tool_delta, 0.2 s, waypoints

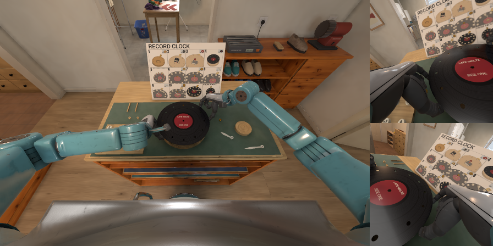R 102 478 403, -31 94 -15, -43 0 90, 47, tips 10 4 123, 15 90 124, 6 43 74. L -115 480 297, 31 94 15, 44 0 -90, 46, tips 10 -5 123, 15 -89 124, 6 -43 74. Base. Head 0 55. Camera 551, 0 82 57, 100 0 0

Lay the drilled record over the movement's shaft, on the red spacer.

R501500501500500500498t503502500i501499500m500500500 L501500500500500501499t501500500i501500500m500500500 E499500
